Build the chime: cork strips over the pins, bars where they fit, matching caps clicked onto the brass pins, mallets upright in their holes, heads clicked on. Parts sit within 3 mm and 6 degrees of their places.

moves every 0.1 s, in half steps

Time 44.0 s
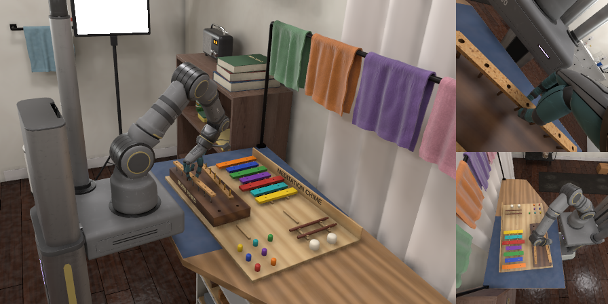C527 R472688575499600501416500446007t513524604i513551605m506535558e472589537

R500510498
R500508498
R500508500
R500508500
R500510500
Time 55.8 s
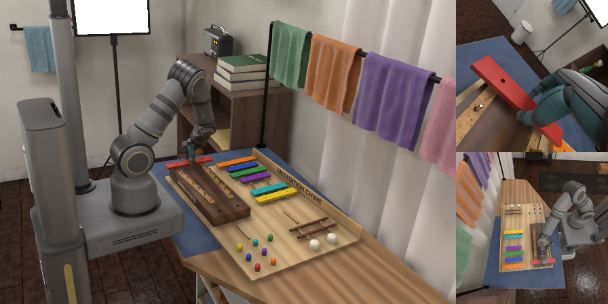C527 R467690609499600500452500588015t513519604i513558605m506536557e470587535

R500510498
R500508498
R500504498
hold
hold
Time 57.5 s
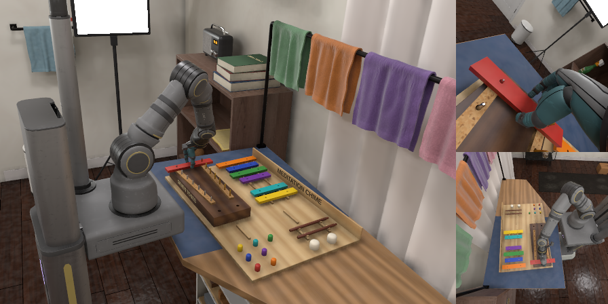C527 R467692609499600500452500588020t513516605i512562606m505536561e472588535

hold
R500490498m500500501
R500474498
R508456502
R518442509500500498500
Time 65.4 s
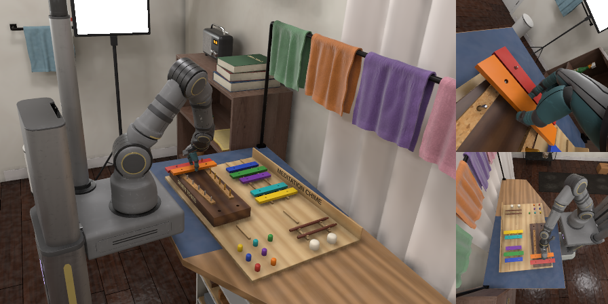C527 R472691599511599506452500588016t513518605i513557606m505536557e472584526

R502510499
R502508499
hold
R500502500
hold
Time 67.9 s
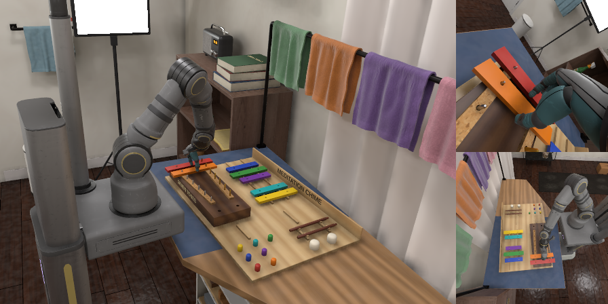C527 R472689599510599506452500588025t512514605i512566606m505537556e471583526

R536436488i500503500m500500501
R570442476500500502500t501501500i501497500m500499503
R601456466497500503500t500502500i500495500m500499504
R622472458497500505500m500500504
R629484454497500505500m500500503
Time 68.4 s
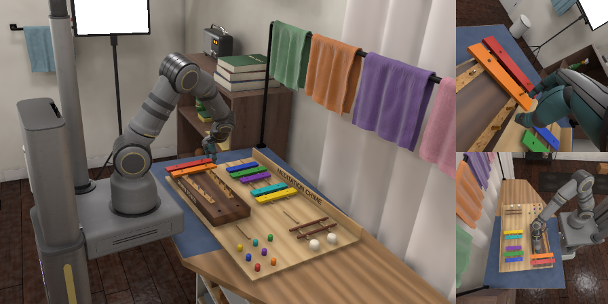C527 R490678593508600505452500588022t512516605i512563606m505536560e466579522

R631492454497500505500e546530499
R633498455497500505500e551538502
R630504456497500505500m500500501
R630510456
R629518454497500503500
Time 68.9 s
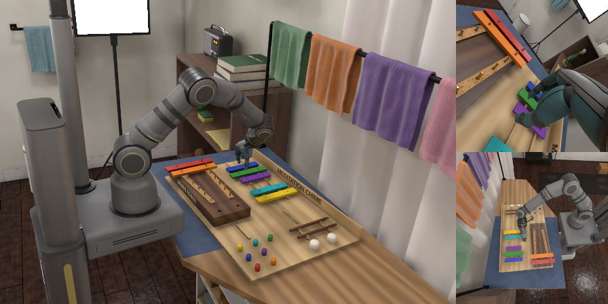C527 R519679584504600503451500587021t512516605i512563606m505536562e478588522

R629524456497500503500
R626532457497500505500
R617540461
R597550467498502501500
R574554475498502501500
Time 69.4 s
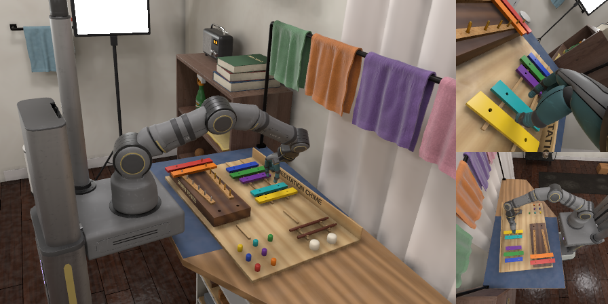C527 R544688575500600500452500587021t512516605i512563606m505536562e493609524

R547552485
R525544492
R509526496
hold
hold
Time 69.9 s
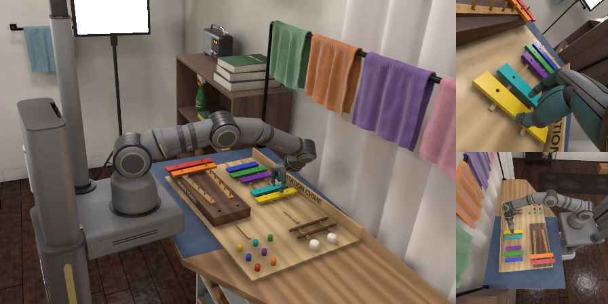C527 R548695574500600500452500588021t512516605i512563606m505536562e496620525

hold
hold
R500500500
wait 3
R498512501
R498526501
R498536501
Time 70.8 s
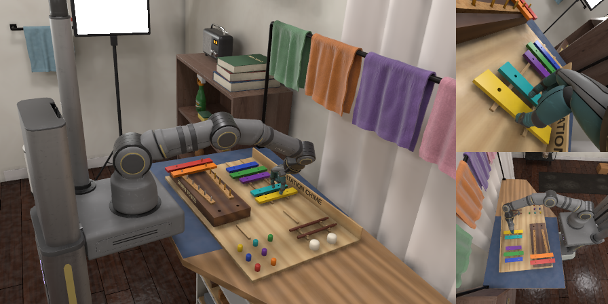C527 R548698574500600500452500588021t512516605i512563606m505536562e496621525

R500534500
R500530500
R502522499
hold
hold
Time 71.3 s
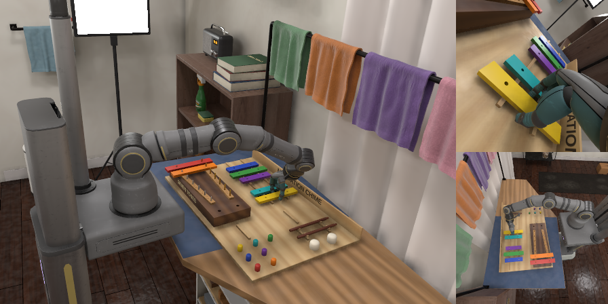C527 R548703574500600500452500588021t512516605i512563606m505536562e497626526

R500500500
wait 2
Rt500506499i500492499
hold
Rt500506500i500493500
Rt501502500i501497500
Rt500505499i501494499m500500498
Rm500500497
R500492500t501507498i501493498
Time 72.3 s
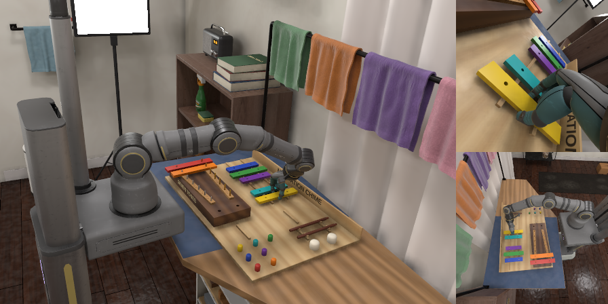C527 R548703574500600500452500588015t512519605i512558606m505536561e497626526

R500478500t501507499m500500497
R496458499
R492438500
R474424504
R450416510
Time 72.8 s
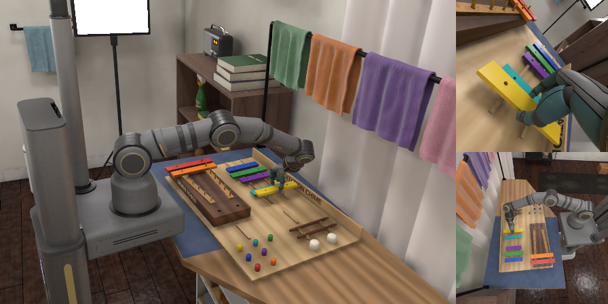C527 R547694575500600500452500588015t513519605i513557605m505536558e496618525

R421420517
R400430522t500507499m500501499
R386444525
R378458527
R374470526
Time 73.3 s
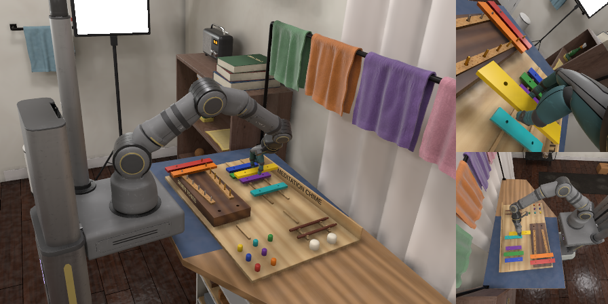C527 R526680579501600500452500588016t513519605i513557605m505537557e484594521

R371478528e432434500
R371486528e435444502
R371492528e437452503
R374500526e446460503
R378508527e451470504
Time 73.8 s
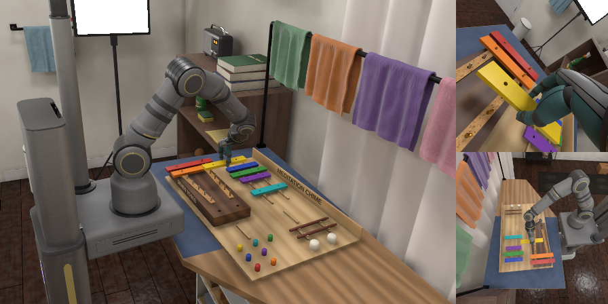C527 R497677585500600500452500588016t513519605i513557605m505537557e469581521

R389516524501498502500e463480507
R404524521
R430530516
R456534510
R481528503
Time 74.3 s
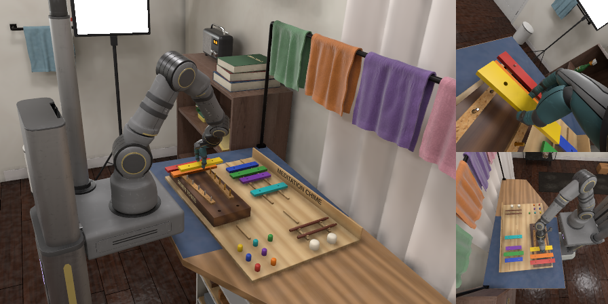C527 R478683590500600500451500587016t513519605i513557605m505537557e465579523

R494516500
hold
hold
hold
R502502500
R502506500500502500500
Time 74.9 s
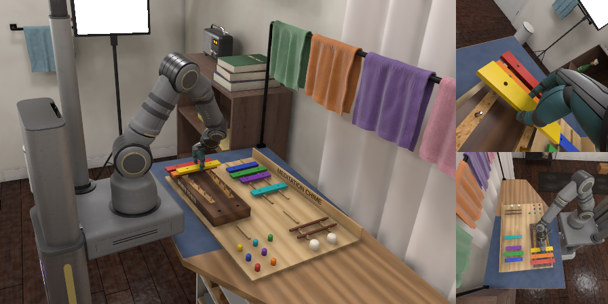C527 R477685590499600500451499587016t513519605i513557605m505537557e466580523

R502510500
R502508500
R500508500
R502506500500500498500
R500508500
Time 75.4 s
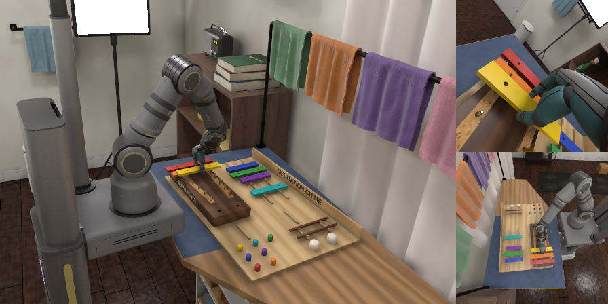C527 R477687590500600500452499588016t513519605i513557605m505537557e468581524

R500510498
R500512498
R500510498
R502508500
R502510500
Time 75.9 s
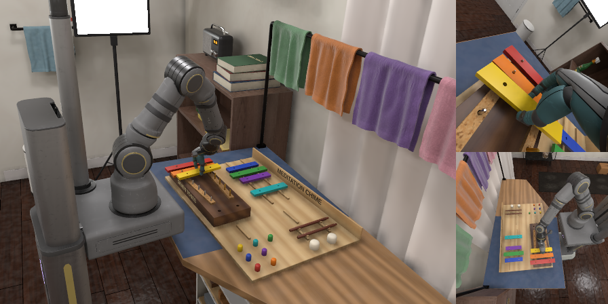C527 R477690590500600501452500588016t513519605i513557605m505537557e470582524

R502512500
R500512498
R500510498
R500508498
hold
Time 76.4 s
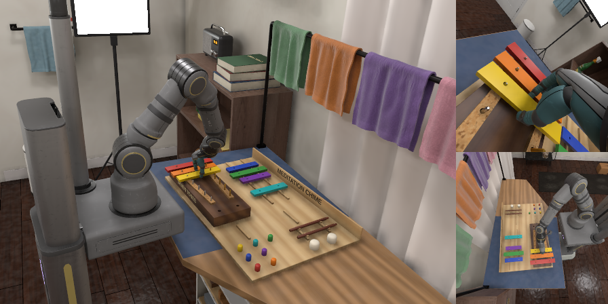C527 R477692590500600501452500588016t513519605i513557605m505537557e472584525

R502502500
hold
R500500500
Rt501507498i500494499
hold
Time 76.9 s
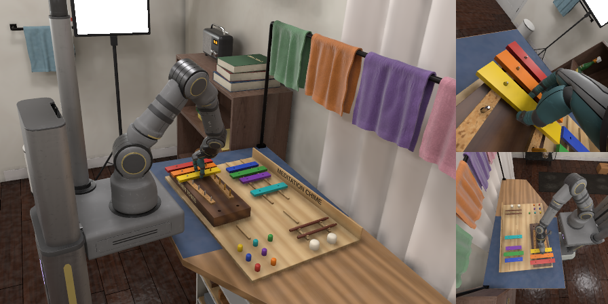C527 R477693590500600501452500588016t513519605i513557605m505537557e472584525

Rt501504499i500497499
Rt500500501i501500500
Rt500499501i501501500
Rt500499500i501502500
Rt500498500i500503500
Rt500498500i500504500
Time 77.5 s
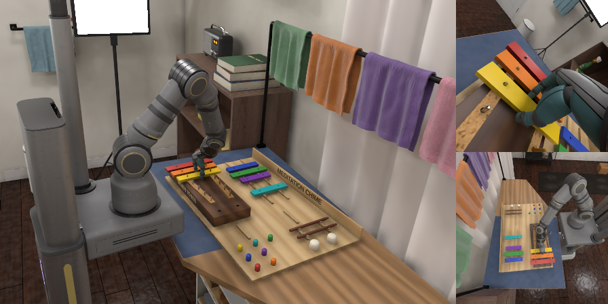C527 R477693590500600501452500588019t513516605i513558605m505537557e472584525

Rt500498500
Ri499505500
Ri499505500
Ri499506500
hold
Ri499507501
R500494502
R500478502i500507501
R505460503i500507501
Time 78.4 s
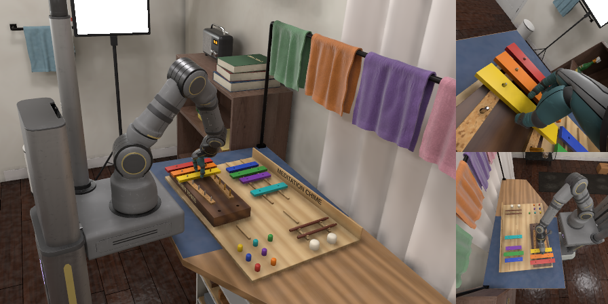C527 R477691590500600501452500588023t513515605i513563605m505537557e471583525

R516442508
R540440520502500499500i500501500m500500501
R571450536503500497500t500501500i500497500m500500503
R597468549503500495500i500496499m500499504
R613484557501500494500m500500504
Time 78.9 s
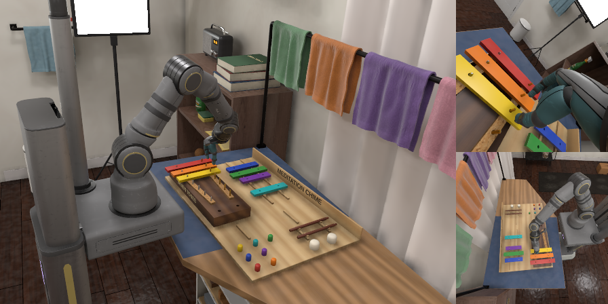C527 R490680597502600502452499588022t513515605i513563605m505537560e469582525

R617498560504500493500m500500503
R619508561504500493500t500501499
R615518558504500491500
R614528557504500491500
R600540552
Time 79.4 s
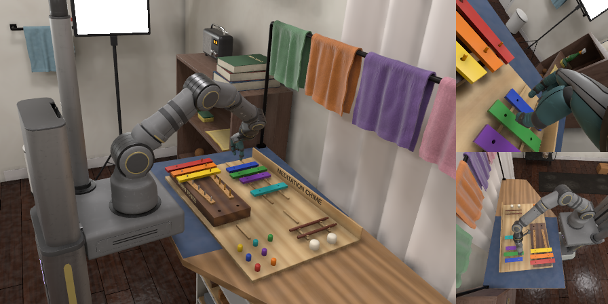C527 R515683611507600504452500587020t513517604i513562605m505537562e480596535

R582550543504500493500
R559554529
R533550516
R515538508
hold
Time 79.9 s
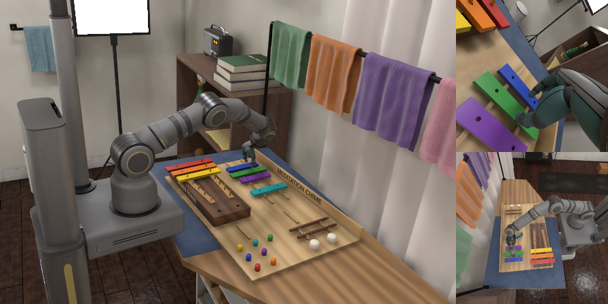C527 R525694616510599505451500587020t513517604i513562605m505537562e487612542

R502508500
hold
hold
R500498498
hold
hold
R500498498
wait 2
R500512498
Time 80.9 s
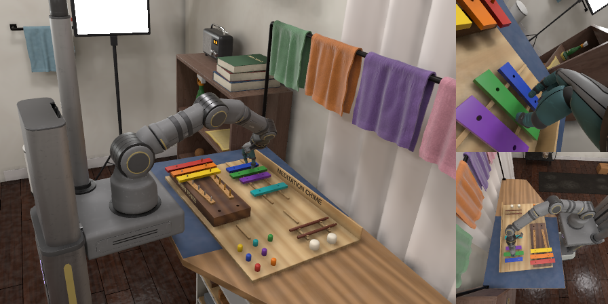C527 R525694616510599506452500588020t513517604i513562605m505537562e487613542

R499526498
R499536498
R500536500500500498500
R500530500
R500522500
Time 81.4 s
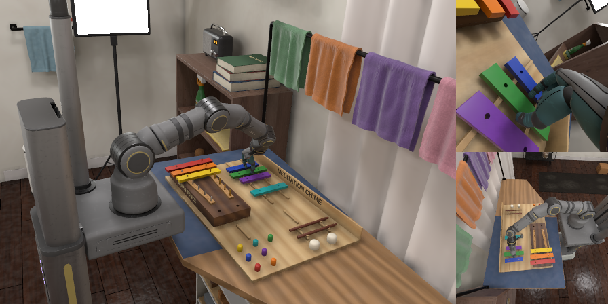C527 R525701616511599506452500588020t513517604i513562605m505537562e488616542

R500512498
hold
hold
hold
Rt500504500i500496500
hold
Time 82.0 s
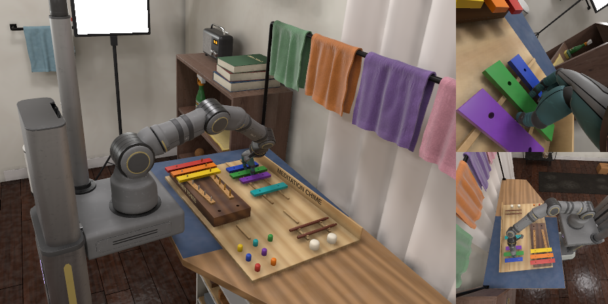C527 R525702616511599506452500588018t513518604i513561605m505537562e488617542

Ri500496500
Rt500503500i500501500
Rt500502500i500497500
Rt500503499i501496499m500500498
R500492500t500503499i501494499m500500497
R500482500t500504499
R499462498m500500497
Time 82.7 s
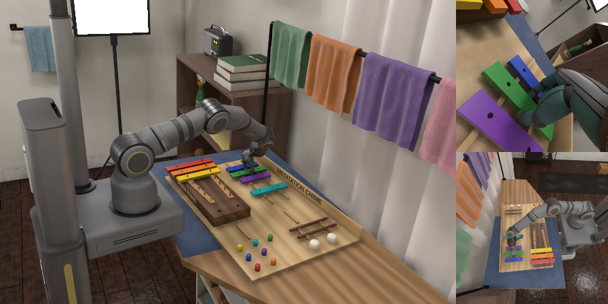C527 R525702616511599506452500588016t513520604i513559605m506537560e488617542

R495444495
R483428485m500500498
R468418473e472416472
R449420456e463402460
R430430441e454398451
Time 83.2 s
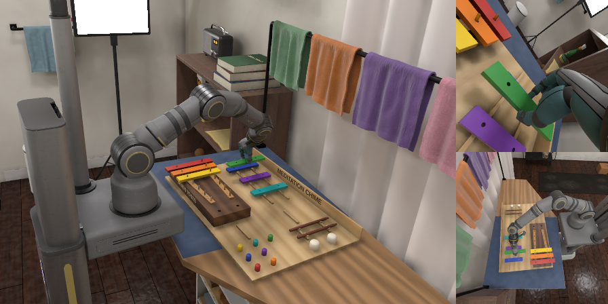C527 R520687612511599506452500588016t513520604i513559605m506537557e484602537

R418444432500500502500e448404444
R409458426
R406472423
R404482422
R404492422
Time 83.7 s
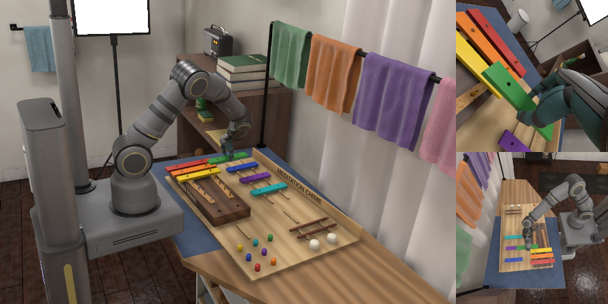C527 R501678596511599506452500588016t513520604i513559605m506537557e471583525

R407502425
R416512432
R428520443
R449526456
R468530473
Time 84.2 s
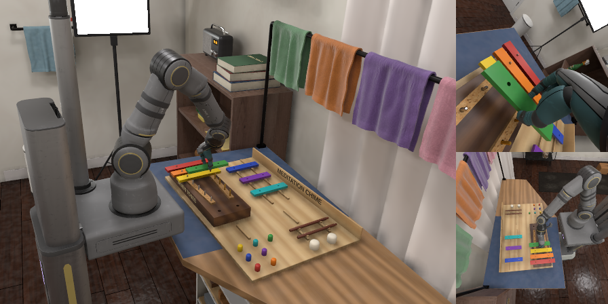C527 R483681582511599506452500588016t513520604i513559605m506537557e461576517

R487526486
R495516495
hold
hold
hold
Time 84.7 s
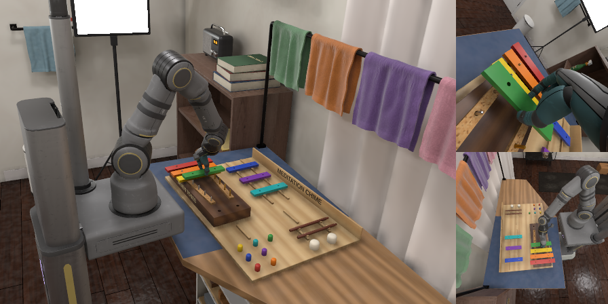C527 R482684581511599506452500588016t513520604i513559605m506537557e463577517

hold
Rt501505500m500500499
R501500502
hold
hold
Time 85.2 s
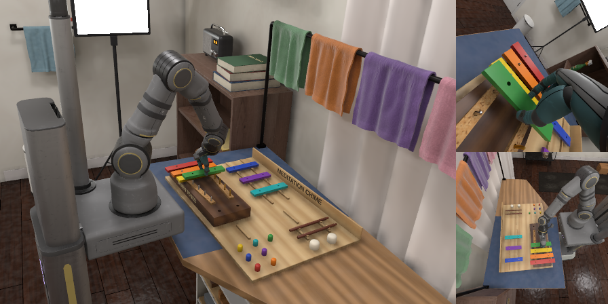C527 R482685581511599506452500588015t513520605i513559605m506537556e463577517

hold
hold
R502502499502500499500
R503506497
R503508497
R502508499500500498500
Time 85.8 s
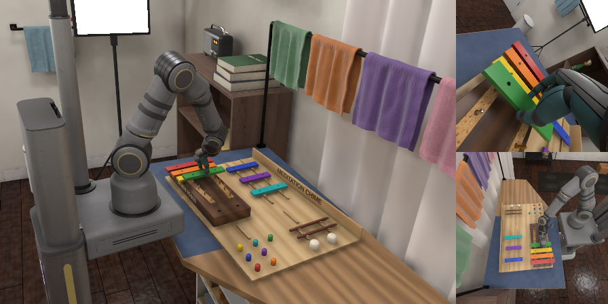C527 R482686581511599507452500588015t513520605i513559605m506537556e464577517

R502506500
R500508500
R500510498
R500512498
R502510499
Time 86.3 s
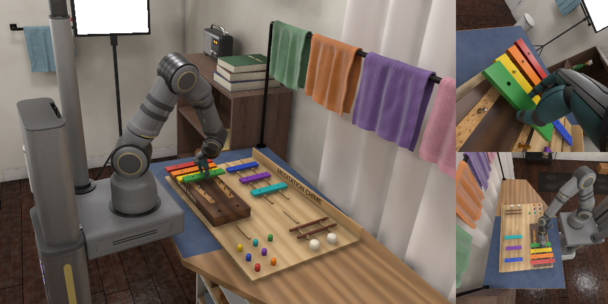C527 R482688581512599507452500588015t513520605i513559605m506537556e466578517

R502508500
R502508500
R500512500
R500512500
R500512498
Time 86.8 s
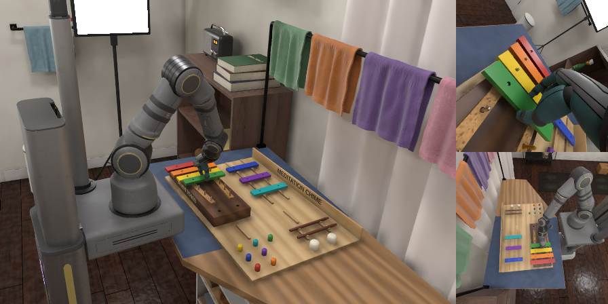C527 R482690581512599507452500588015t513520605i513559605m506537556e469580517

R500510498
R500508498
hold
hold
hold
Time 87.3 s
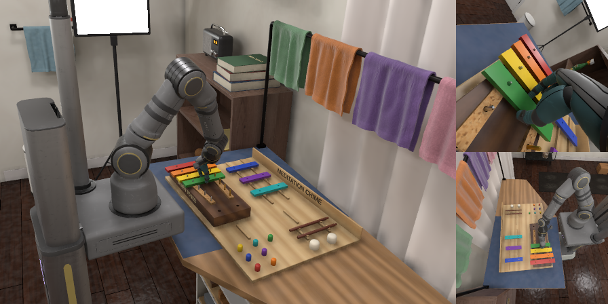C527 R482692581512599507452500588015t513520605i513559605m506537556e471581517

Rt500503499i500497500
Rt500501500i500499500
Rt500499500i500501500
Rt500499500
Rt500498500i500502500
Ri500502500
Ri500502500
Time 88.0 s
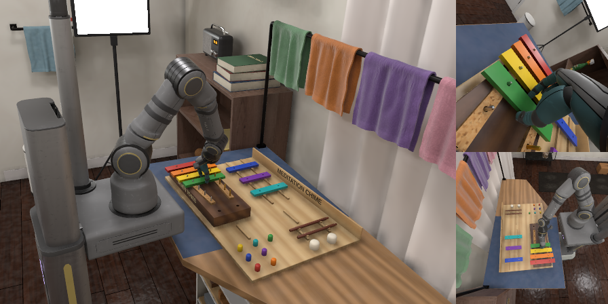C527 R482692581512599507452500588019t513517605i513561605m506537556e470581517

Ri500502500
hold
Ri500502500
R502498500
R500484500
R502468500i500502500
R510452500
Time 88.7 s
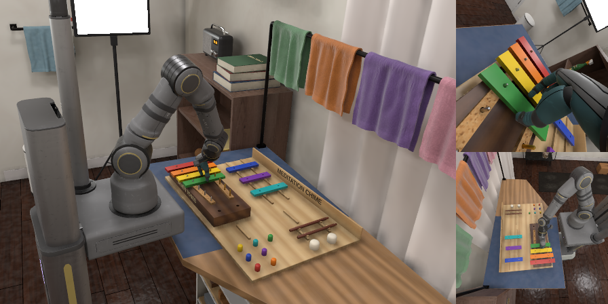C527 R482689581512599507452500588020t513517605i513563605m506537556e468580517

R527444500500500502500t500499500i500499500m500500503
R559448502499500504500m500500504
R590460504497500505500m500500505
R614478506496500507500
R624490506496500507500
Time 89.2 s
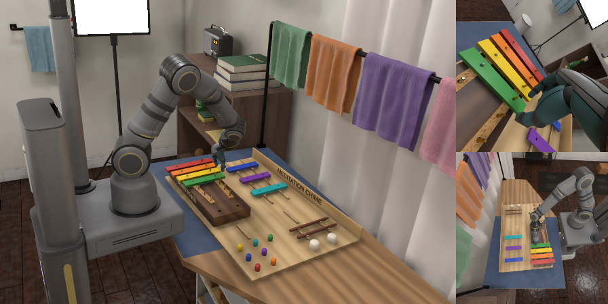C527 R498680582508600505451500587020t513517605i513562605m506537561e467579518

R629500505497500505500m500500501
R629504505497500505500
R626512507497502505500
R624518506496502507500
R620528507497502505500
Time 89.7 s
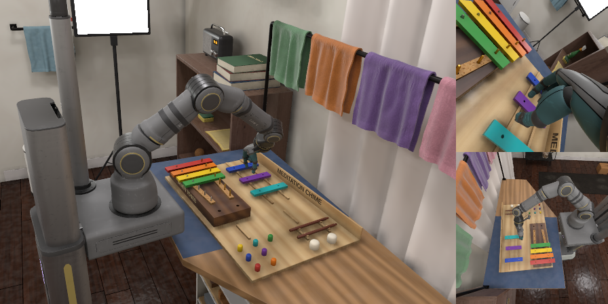C527 R526682583503600502452500588020t513516605i513562605m506537562e483593522

R612536507497500505500
R592546504
R569552503500500502500
R543548502
R522540501500502500500
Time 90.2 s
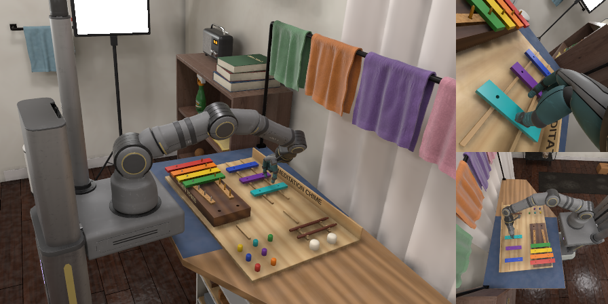C527 R542692585500600500452500588020t513516605i513562605m506537562e494615528

R508524500
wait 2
R500500500
hold
R500502500t500499499i500502500
R500512500
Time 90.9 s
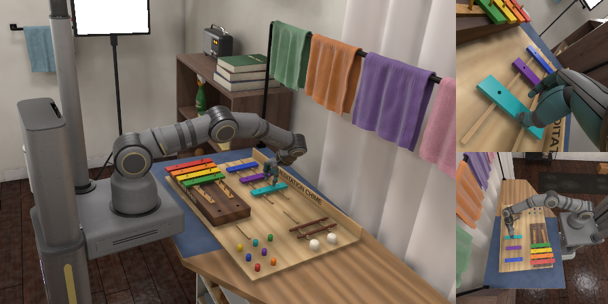C527 R543695585500600500452500588020t513516605i513562605m506537562e495618529

R500526500500498500500t500499500
R500534500
R500534500
R500528500
R498522500
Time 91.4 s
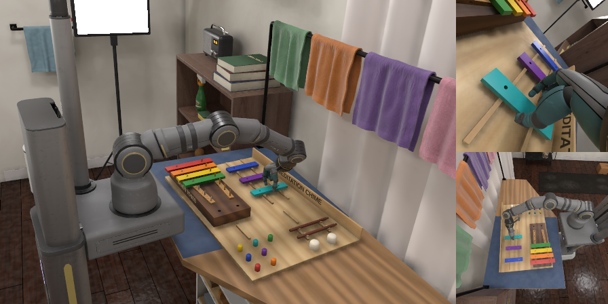C527 R543701585500600500452500587022t513515605i513564605m506537562e495623529

hold
R500506500
hold
hold
R500498498
Rt500503500i500498500
